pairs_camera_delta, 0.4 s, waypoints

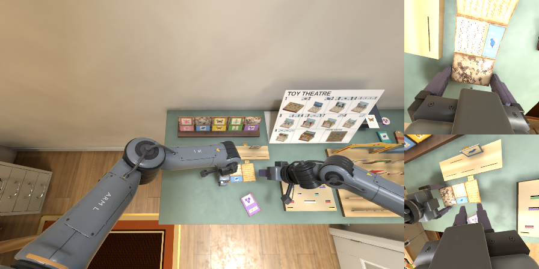R 266 164 745, -31 18 93, 95 11 29, 26. L 92 192 860, 0 36 93, 5 93 -36, 94. Base. Head 0 69. Camera 890, 0 -36 -93

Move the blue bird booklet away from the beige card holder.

R: position x=+0 y=+0 z=+0 | L: position x=+0 y=+0 z=+0 rotation rx=+0.0 ry=+0.0 rz=-0.1 grip=-8 | base forward=+0 left=+0 turn_left=+0.0
